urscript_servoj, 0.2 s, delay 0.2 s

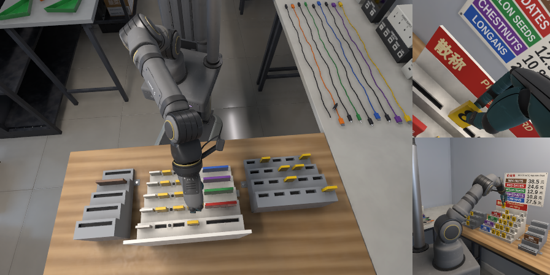R joints -5 41 45 63 -49 48 33, 593 305 1059, 9 4 -99, 93 35 10, 0, tips 13 29 104, 14 45 106, 6 37 53. Torso joints 525. Base. Camera 683 362 1625, -43 -14 -89, -29 96 -1
servoj([-0.0875, 0.7215, 0.7918, 1.0936, -0.8638, 0.8348, 0.5701])
rq_move(255)
set_thumb([0.013, 0.029, 0.104])
set_index([0.014, 0.045, 0.106])
set_middle([0.006, 0.037, 0.053])
set_torso([0.525])
set_base([0.000, 0.000, 0.0000])

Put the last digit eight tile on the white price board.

servoj([-0.0394, 0.8713, 0.7843, 0.9318, -0.8335, 0.8102, 0.3938])
set_thumb([0.014, 0.038, 0.102])
set_index([0.016, 0.037, 0.103])
